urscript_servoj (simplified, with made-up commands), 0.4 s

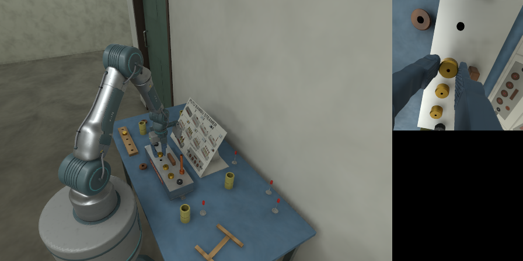R joints -36 37 120 1 23 126, 403 274 119, 0 1 -100, 100 -1 0, 30. Torso joints 271. Base. Camera 87 -681 1009, 39 70 -60, 88 -47 1
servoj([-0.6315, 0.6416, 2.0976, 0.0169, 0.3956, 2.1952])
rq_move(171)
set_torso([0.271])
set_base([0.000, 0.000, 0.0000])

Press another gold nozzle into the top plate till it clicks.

servoj([-0.6254, 0.6474, 2.1028, 0.0051, 0.3849, 2.1995])
rq_move(255)
set_base([0.000, 0.000, -0.0001])
